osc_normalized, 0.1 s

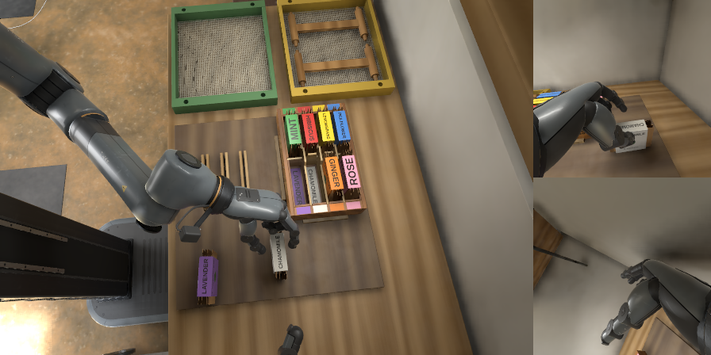R 530 -241 336, 75 66 1, 64 -72 -26, 96, tips 17 -13 122, 29 106 124, 6 107 125, -18 107 121. L 496 -66 113, 22 -53 -82, -97 -18 -14, 25, tips 17 -18 124, 26 -75 125, 6 -44 75, -13 -41 67. Camera 471 -152 722, 3 34 -94, 99 -10 0

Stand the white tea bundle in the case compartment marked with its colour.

[0.000, 0.000, 0.000, 0.000, 0.000, 0.000, -1.00, 0.000, 0.000, 0.000, 0.000, 0.000, 0.000, 0.000, 0.000, 0.000, 0.000, 0.000, 0.000, 0.000, 0.002, -0.027, 0.000, 0.000, 0.000, 0.49, 0.000, -0.015, 0.000, -0.001, 0.006, 0.000, 0.000, 0.000, 0.000, 0.000, 0.000, 0.000]
